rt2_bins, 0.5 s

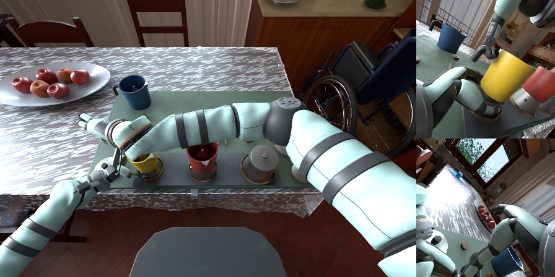R 407 291 904, 22 39 -89, 44 78 45, 81, tips 13 -31 88, 18 106 93, 3 107 94. L 368 189 813, 1 -98 -21, -100 -1 0, 52, tips 13 -7 105, 18 -70 106, 3 -73 105. Head 0 49. Camera 152 3 1319, 52 0 -85, 0 -100 0

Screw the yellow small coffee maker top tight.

0 148 113 149 122 130 133 0 128 129 128 128 126 130 128 126 129 128 128 128 128 128 128 138 127 128 129 127 128 128 129 128 128 128 128
